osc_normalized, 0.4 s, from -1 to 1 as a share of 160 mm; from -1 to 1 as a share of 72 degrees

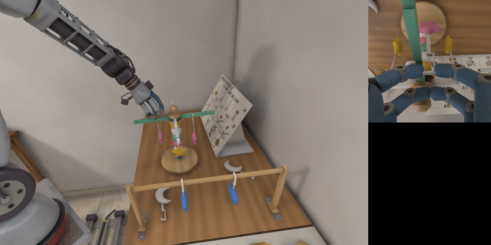R 806 -14 1016, 37 -33 -87, 70 72 2, 12, tips 19 -14 131, 18 14 131, -18 6 130, -18 -5 130. Base. Camera 364 -535 1382, 63 56 -53, 63 -78 -8

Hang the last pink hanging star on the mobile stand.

[-0.056, -0.060, -0.053, 0.007, -0.003, 0.004, 1.00, 0.001, 0.018, -0.011, 0.000, -0.019, -0.016, 0.000, -0.019, -0.019, 0.000, 0.019, -0.019, 0.000, 0.000, 0.000]
